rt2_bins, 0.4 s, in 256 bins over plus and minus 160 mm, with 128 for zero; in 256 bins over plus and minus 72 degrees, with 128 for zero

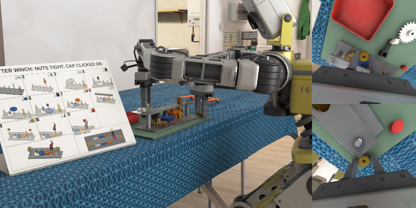R 352 -141 23, 0 0 -100, 74 -68 0, 41. L 507 61 90, 0 1 -100, 4 -100 -1, 29. Base. Camera -129 1415 367, 40 -90 -19, -92 -40 0

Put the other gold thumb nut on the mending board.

0 128 128 128 128 128 128 160 134 116 87 128 128 128 253 128 128 128
